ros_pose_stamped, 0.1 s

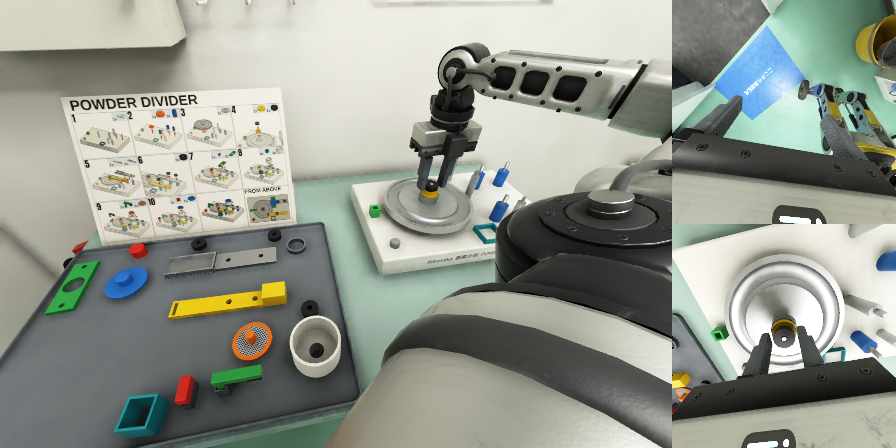R 268 -539 122, -1 0 -100, -56 -83 0, 36. L 215 440 197, 0 0 -100, 0 -100 0, 110. Base. Head -47 42. Camera 97 -61 423, 51 -55 -67, -73 -68 0
right_pose: {position: {x: 0.2677, y: -0.5394, z: 0.1217}, orientation: {x: 0.956, y: -0.294, z: -0.003, w: 0.001}}
right_gripper: {position: 0.0359}
left_pose: {position: {x: 0.2152, y: 0.4401, z: 0.1974}, orientation: {x: -1.000, y: 0.000, z: 0.000, w: 0.001}}
left_gripper: {position: 0.1100}
base: {forward: 0.0000, left: 0.0000, turn_left: 0.000}
head: {pan: -0.823, tilt: 0.732}

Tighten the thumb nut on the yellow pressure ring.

right_pose: {position: {x: 0.2675, y: -0.5395, z: 0.1216}, orientation: {x: 0.979, y: -0.203, z: -0.003, w: 0.001}}
left_pose: {position: {x: 0.2150, y: 0.4399, z: 0.1975}, orientation: {x: -1.000, y: 0.000, z: 0.000, w: 0.001}}
